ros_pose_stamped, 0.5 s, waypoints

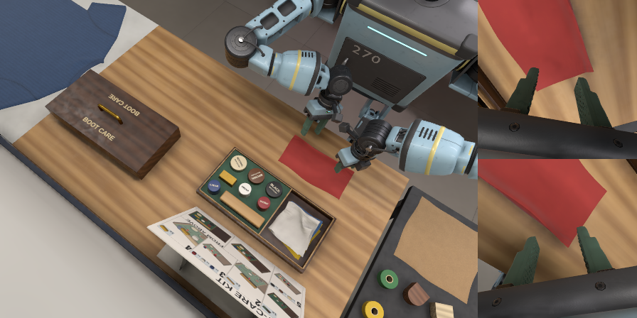R 323 -70 85, 35 2 -94, 75 -61 26, 48. L 382 87 95, -1 0 -100, -80 61 1, 46. Base. Camera 924 -26 969, -37 -19 -91, -56 82 6
right_pose: {position: {x: 0.3234, y: -0.0702, z: 0.0850}, orientation: {x: 0.882, y: 0.436, z: 0.163, w: 0.069}}
right_gripper: {position: 0.0483}
left_pose: {position: {x: 0.3821, y: 0.0869, z: 0.0946}, orientation: {x: 0.444, y: -0.896, z: -0.001, w: 0.007}}
left_gripper: {position: 0.0460}
base: {forward: 0.0000, left: 0.0000, turn_left: 0.000}

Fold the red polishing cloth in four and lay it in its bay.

right_pose: {position: {x: 0.3214, y: -0.0504, z: 0.0823}, orientation: {x: 0.940, y: 0.278, z: 0.194, w: 0.043}}
right_gripper: {position: 0.0523}
left_pose: {position: {x: 0.4119, y: 0.0680, z: 0.0909}, orientation: {x: 0.285, y: -0.958, z: -0.007, w: 0.040}}
left_gripper: {position: 0.0500}
base: {forward: 0.0000, left: -0.0002, turn_left: 0.000}
